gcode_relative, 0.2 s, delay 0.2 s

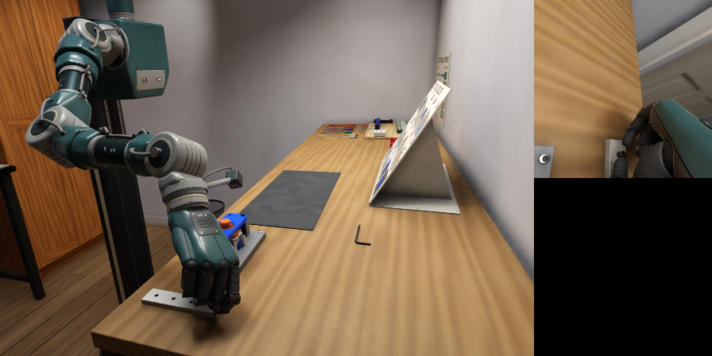R 598 -554 8, -12 -23 -97, 89 -46 0, 6, tips 17 32 106, 18 62 108, 7 44 74, -10 40 66, -21 39 59. Base. Camera 832 -896 318, -35 89 -30, 94 35 -6

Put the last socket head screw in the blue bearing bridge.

G91 G1 X0.0 Y0.0 Z0.0 A0.0 B0.0 C0.0 S0.0
M100 (thumb) 0.0 5.2 0.0
M100 (index) 0.5 -4.2 0.0
